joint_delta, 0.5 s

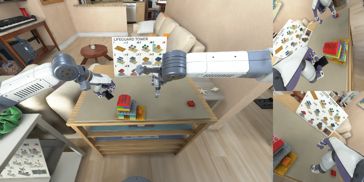R joints 108 39 -100 122 65 -80 87, 505 -96 164, 0 0 -100, 100 0 0, 71, tips 16 4 124, 24 90 125, 6 90 125, -10 40 66, -21 39 59. L joints 75 58 -67 121 80 -66 13, 488 149 142, 1 0 -100, -65 76 -1, 7, tips 18 -31 107, 18 -62 108, 6 -43 68, -10 -41 60, -21 -40 54. Torso joints 607. Base. Head 0 45. Camera 131 0 522, 71 0 -71, 0 -100 0

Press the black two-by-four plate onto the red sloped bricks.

R500501500500500500500500t500500500i500500500m500500500r500501500l500500500 L502373521386702442127496t499498499i501504498m500500501r500500500l500500500 B500500500
